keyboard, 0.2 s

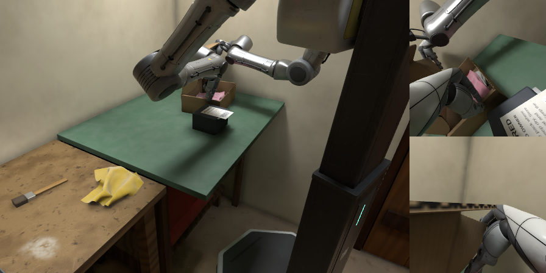R 37 360 1467, -58 75 32, -12 -47 88, 53, tips 9 -10 133, 28 73 139, 7 46 80, -11 44 71. L 33 458 1138, -13 99 7, -46 0 -89, 0, tips 17 -40 134, 18 -59 135, 7 -48 74, -11 -45 65. Base. Camera 1350, 1 50 87, 100 -3 0

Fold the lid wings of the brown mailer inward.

R> d6 s6 x4
